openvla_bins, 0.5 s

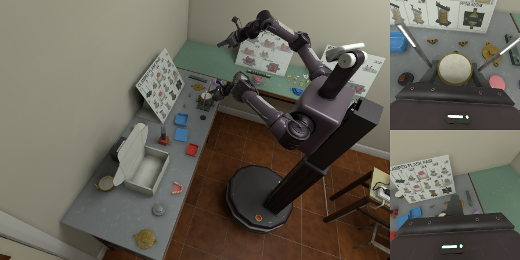R 145 -503 1247, -74 9 67, 44 -68 58, 0. L 83 -224 1438, -77 19 61, 30 -73 61, 80. Base. Camera 1039, 8 -62 -78

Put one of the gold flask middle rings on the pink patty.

128 128 128 128 128 128 0 127 132 133 128 128 128 162 128 128 128
